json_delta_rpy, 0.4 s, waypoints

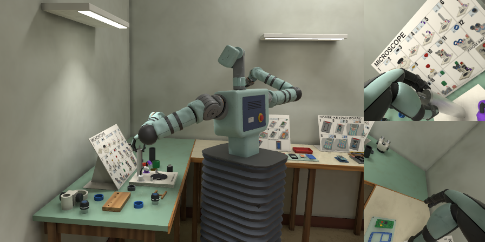R 303 -477 425, 0 0 -100, 100 6 0, 81, tips 13 -10 103, 18 89 104, 3 90 105. L 444 318 174, 0 0 -100, -70 -72 0, 28, tips 13 -18 105, 20 -58 106, 5 -58 105. Base. Camera -828 1377 631, 66 -73 -17, -74 -67 2

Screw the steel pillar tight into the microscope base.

{"right": {"position": {"x": 0.3, "y": -0.3, "z": -0.3}, "rotation": {"roll": -0.1, "pitch": 0.2, "yaw": 0.0}, "thumb": {"thumb_x": -0.1, "thumb_y": 0.2, "thumb_z": 0.0}, "index": {"index_x": 0.1, "index_y": -0.2, "index_z": 0.1}, "middle": {"middle_x": 0.0, "middle_y": -0.1, "middle_z": 0.1}}, "left": {"position": {"x": -0.4, "y": -0.5, "z": -1.1}, "rotation": {"roll": 0.1, "pitch": 0.2, "yaw": -10.6}, "grip": 0.11, "thumb": {"thumb_x": 4.1, "thumb_y": -39.3, "thumb_z": -17.2}, "index": {"index_x": -2.7, "index_y": 20.8, "index_z": -7.4}, "middle": {"middle_x": -0.9, "middle_y": 17.5, "middle_z": -8.5}}, "base": {"forward": 0.0, "left": 0.1, "turn_left": 0.0}}
